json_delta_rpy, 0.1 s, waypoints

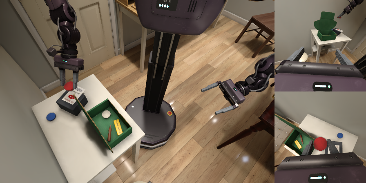R 297 -397 260, 61 -1 -80, -8 -100 -5, 49. L 223 241 219, 43 -84 -33, -89 -46 4, 110. Base. Camera 636 -36 801, -56 -9 -83, -19 98 3

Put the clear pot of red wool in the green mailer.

{"right": {"position": {"x": -10.3, "y": 17.2, "z": -5.2}, "rotation": {"roll": -0.3, "pitch": 0.3, "yaw": -4.8}, "grip": 0.42}, "left": {"position": {"x": 1.2, "y": -0.6, "z": -0.1}}, "base": {"forward": -0.5, "left": -0.2, "turn_left": 0.0}}
